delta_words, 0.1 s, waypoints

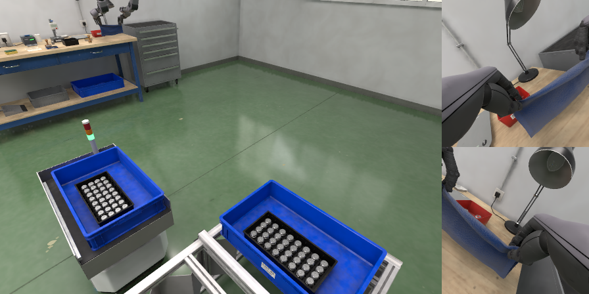R -1324 510 3606, -35 93 10, -73 -34 59, 5, tips 15 37 125, 21 56 127, 5 57 125, -11 48 121, -29 50 109. L -1508 489 3460, 1 93 37, 40 34 -85, 1, tips 15 -40 125, 21 -56 127, 5 -55 126, -12 -56 120, -28 -48 110. Base. Camera 1046, 0 56 83, 100 0 0

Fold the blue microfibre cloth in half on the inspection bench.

R right 4 down 11 near 5 close 5t502526490i499482493m500494497r500497499l500501500 L right 4 down 9 near 5 tipaway 1 close 1t502474489i499516494m500508496r500500500l500500500 B500500500
